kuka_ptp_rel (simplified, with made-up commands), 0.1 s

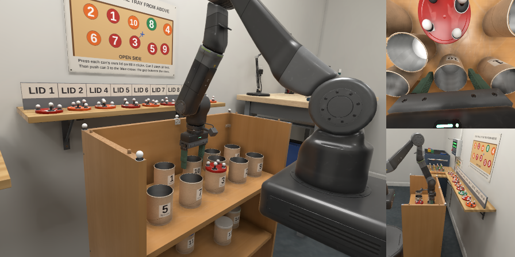R joints -7 54 99 0 24 5, 513 -13 71, 5 0 -100, -4 100 0, 86. Torso joints 386. Base. Camera -37 589 390, 66 -72 -22, -73 -68 4

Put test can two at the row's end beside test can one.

PTP_REL {A1 0.07, A2 -1.16, A3 0.31, A4 0.02, A5 0.85, A6 -0.09}
